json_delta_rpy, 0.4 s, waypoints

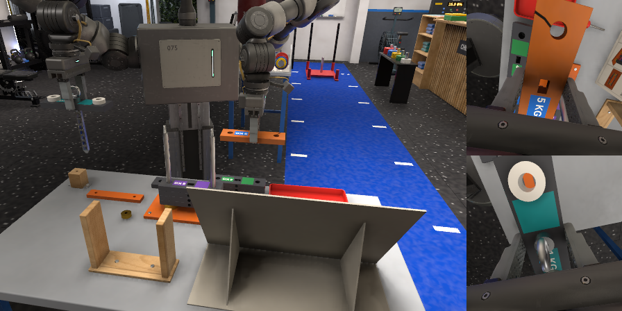R 425 -336 327, 0 0 -100, 93 -36 0, 50. L 519 134 237, 0 0 -100, 93 -36 0, 50. Base. Camera 1349 -108 591, -88 19 -44, 21 98 1

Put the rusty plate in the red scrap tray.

{"right": {"position": {"x": -1.7, "y": 1.1, "z": 4.2}, "rotation": {"roll": -0.1, "pitch": 0.0, "yaw": -0.1}, "grip": 0.36}, "left": {"position": {"x": 22.7, "y": 89.9, "z": -55.7}, "rotation": {"roll": 0.0, "pitch": -0.1, "yaw": 0.2}, "grip": 0.36}, "base": {"forward": 0.1, "left": 0.0, "turn_left": 0.0}}
